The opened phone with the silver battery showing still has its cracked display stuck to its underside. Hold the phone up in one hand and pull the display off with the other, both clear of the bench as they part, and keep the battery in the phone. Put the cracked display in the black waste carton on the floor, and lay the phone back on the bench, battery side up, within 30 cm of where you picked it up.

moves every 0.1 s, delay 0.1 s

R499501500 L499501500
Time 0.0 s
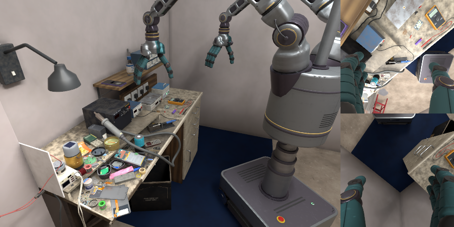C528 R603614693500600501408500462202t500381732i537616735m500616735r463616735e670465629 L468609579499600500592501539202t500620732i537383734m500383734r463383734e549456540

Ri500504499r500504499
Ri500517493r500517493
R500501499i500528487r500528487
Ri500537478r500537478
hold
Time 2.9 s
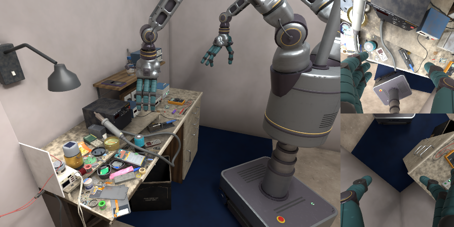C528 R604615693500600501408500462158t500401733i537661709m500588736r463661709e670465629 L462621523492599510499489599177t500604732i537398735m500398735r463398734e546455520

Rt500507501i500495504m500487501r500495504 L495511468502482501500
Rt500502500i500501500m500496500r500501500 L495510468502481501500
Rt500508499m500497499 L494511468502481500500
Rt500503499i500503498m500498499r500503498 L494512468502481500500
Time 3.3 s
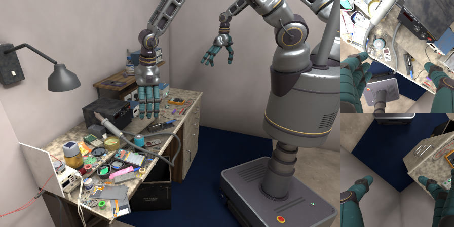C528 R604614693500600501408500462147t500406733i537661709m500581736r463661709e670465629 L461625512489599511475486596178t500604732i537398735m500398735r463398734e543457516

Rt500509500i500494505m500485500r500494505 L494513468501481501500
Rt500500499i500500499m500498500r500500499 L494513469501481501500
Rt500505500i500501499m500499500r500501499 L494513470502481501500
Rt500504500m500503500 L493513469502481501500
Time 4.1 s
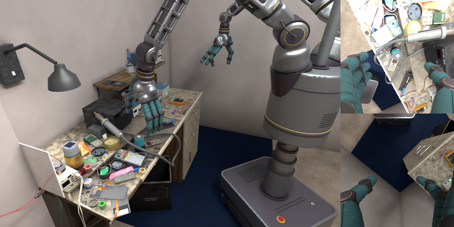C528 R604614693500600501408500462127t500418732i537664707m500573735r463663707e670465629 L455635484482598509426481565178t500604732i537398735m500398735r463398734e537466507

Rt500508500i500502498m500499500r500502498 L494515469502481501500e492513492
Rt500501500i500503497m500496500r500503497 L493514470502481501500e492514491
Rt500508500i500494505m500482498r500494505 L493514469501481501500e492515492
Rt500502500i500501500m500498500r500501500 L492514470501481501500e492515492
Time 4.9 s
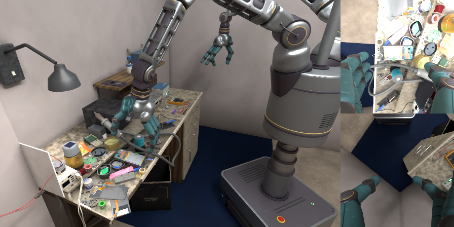C528 R604614693500600501408500462105t500430732i537664707m500563734r463664707e670465629 L449650462479598506405478521178t500604732i537398735m500398735r463398734e528481500

Rt500505500 L495521501
Rt500505500 L497509502
Ri500497502m500493500r500497502
Rt500507500i500491508m500488499r500491508
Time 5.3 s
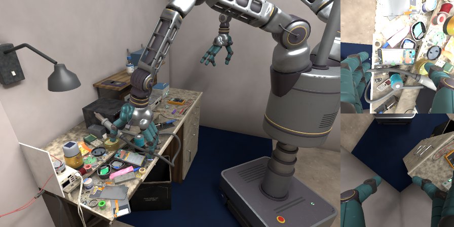C528 R603614693500600501408500461098t500435732i537664707m500561734r463664707e670465629 L447657462478598505405478520178t500604732i537398735m500398735r463398734e525488500

Rt500501500i500501499m500501500r500501499 L500501501
hold
L499502501
R499502500t500499500 L499503501
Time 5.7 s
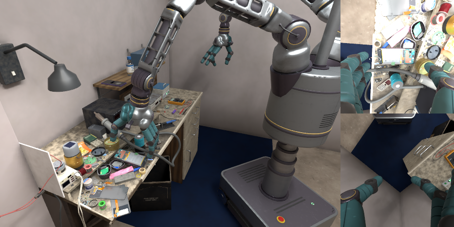C528 R603615693500600501408500462094t500437732i537663708m500559734r463663708e670465629 L447657462478597505405477521178t500604732i537398735m500398734r463398734e526488500

Rm500501500
hold
hold
R500501501t500501500m500499500 L499503500
Rm500498500 L498513499
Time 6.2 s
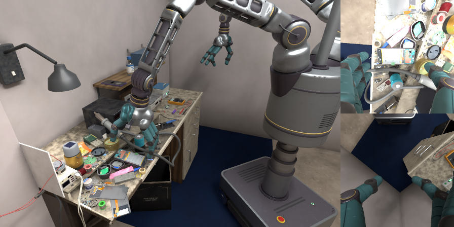C528 R603615693500600501408500462095t500437732i537664706m500561734r463664706e670465629 L447657462478597505405477521178t500604732i537398735m500398735r463398734e525488500

Rt500506499i500495504m500492499r500495504 L497524498
Rt500505500i500500501m500495500r500500501 L496530498501500499500
Ri500499501m500494500r500499501 L496530498
Rt500511499i500493506m500486498r500493506 L496524498
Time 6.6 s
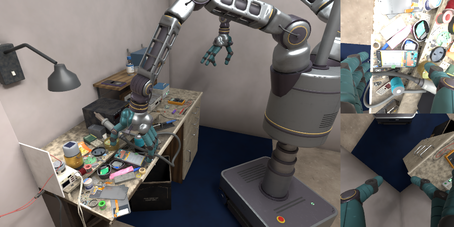C528 R604615693500600501408500462087t500440731i537662709m500555734r463662709e670465629 L446665462479598505405479521178t500604732i537398735m500398734r463398734e523495499

Rt500504500i500501499m500496500r500501499 L497519500
Rt500505500m500498500 L497514501
Rt500501500i500504497m500496497r500504497 L500513500
Ri500503498m500498497r500503498 L504510499
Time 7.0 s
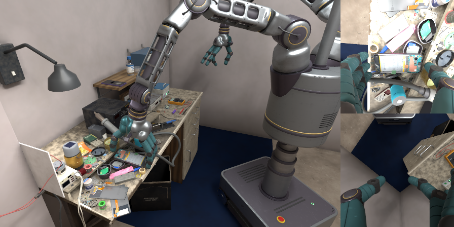C528 R603615693500600501408500462074t500446731i537661709m500548734r463661709e670465629 L445673462480598506404479520178t500604732i537398735m500398735r463398734e521503498

Rt500504495m500496492 L508506498
Rt500506492 L509503498
Rt500505499i500499501m500497499r500499501 L510504498
Rt500509498i500496504m500489498r500496503 L510506498
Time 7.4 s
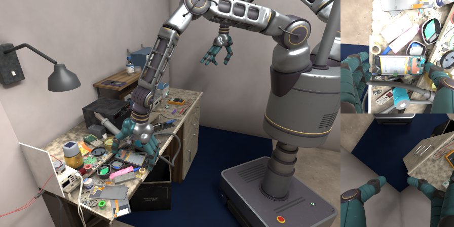C528 R603615693500600501408500462065t500451728i537663707m500544727r463663707e670465629 L448675461479598505405478520178t500604732i537398735m500398735r463398734e521503496

R499501500t500503493i500501499m500499495r500501499 L509507498
Rt500503498i500500499m500495497r500500499 L509507498
Rt500507498i500497502m500491497r500494505 L508506499
Rt500498497i500502498m500504500r500502498 L505504499
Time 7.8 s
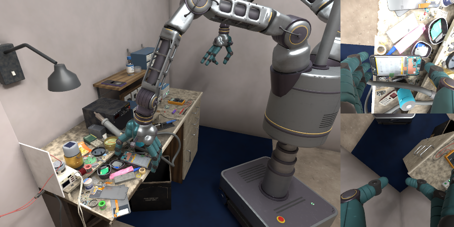C528 R603615693500600501408500462054t500457723i537662708m500539723r463662708e670465629 L452678460479598506405478520178t500604732i537398735m500398734r463398734e521502493

Rt500502498i500499501m500498498r500499501
Rt500503497i500491507m500495496r500492506
Rt500497499i500502498m500504500r500503497 Lt500496500i500503500m500503500r500503500
Rt500496498m500507500 Lt500494500i500505500m500505500r500505500
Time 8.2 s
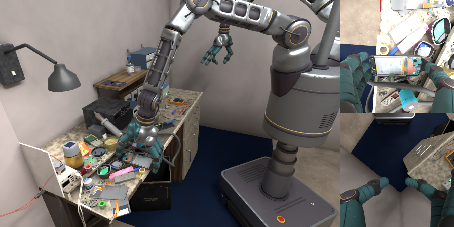C528 R603615693500600501408500462048t500459721i537660710m500535721r463659711e670465629 L453678460479598506405478520178t500604732i537398735m500398735r463398734e522502492

Li500505500m500505500r500505500
Li500505500m500500501r500505500
Li500505500m500498500r500505500
Lt500499500i500505500r500506500
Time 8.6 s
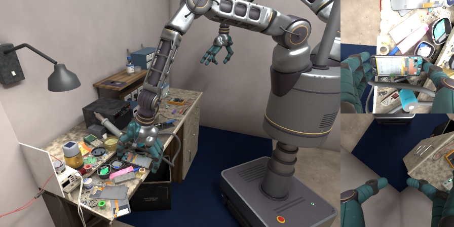C528 R603615693500600501408500462057t500456719i537663707m500542722r463663707e670465629 L453678460479598506405478520169t500599732i537403734m500402735r463403734e522502492

Lt500498500i500506500r500506500
Lt500497500i500506500r500506500
Lt500501500i500501500r500501500
Lt500493501i500503501m500504501r500504501
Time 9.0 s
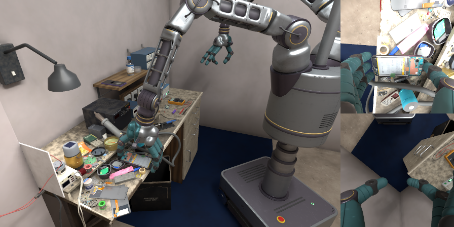C528 R603615693500600501408500462058t500456719i537664707m500542722r463664707e670465629 L453678460479598506405478520170t500598732i537408734m500400735r463408734e522502492

Lt500484502i500507501m500509501r500508501
Lt500478503i500511502m500512502r500511502
Lt500480502
Lt500479501i500514501m500507501r500514501
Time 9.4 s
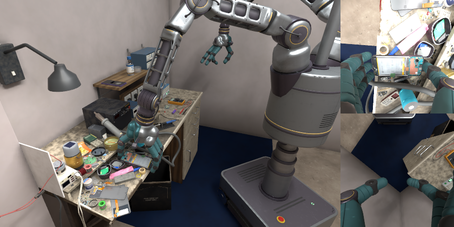C528 R603615693500600501408500462058t500456719i537664707m500542722r463664707e670465629 L453678460479598506405478520161t500596732i537408734m500406735r463409734e522502492

Lt500479501
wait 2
L500498501
L499494500
L499491498
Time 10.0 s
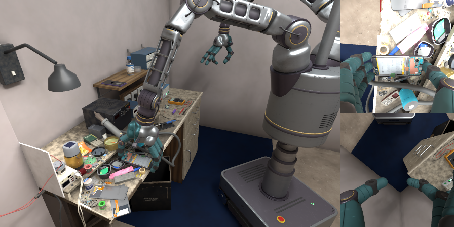C528 R603615693500600501408500462058t500456719i537664707m500542722r463664707e670465629 L453678460479598506405478520160t500595732i537409734m500407736r463409734e522502492

R500502499 L498490494
R498506488496502499500 L497488490
R497511475492505498500 L496486486
R495516463488508497500 L496481484
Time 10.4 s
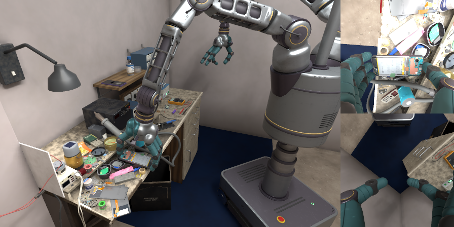C528 R603616690500600497407499463058t500456719i537664707m500542722r463664707e670466629 L452673457479598505405478520160t500595732i537409734m500407736r463409734e522499492

R495519455485509496500 L498476486
R494521450484510496500 L502466495500502499500
R495522449483510496500 L509460508500504498500
R495522450482510496500 L514455519500505498500
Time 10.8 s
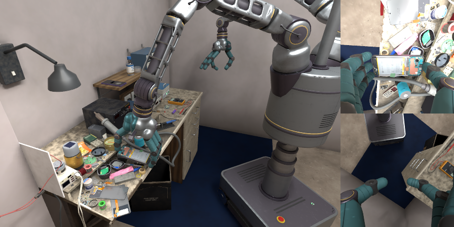C528 R601623670504598478403499477058t500456719i537664707m500542722r463664707e667471632 L453661453479598506405478522160t500595732i537409734m500407736r463409734e525493492

R496522451482510496500 L518454523500506497500
R495522450482510496500 L519454527501506497500
R495521449482510496500e493528511 L519455526501506496500
R494519451482510496500 L519455526501506495500
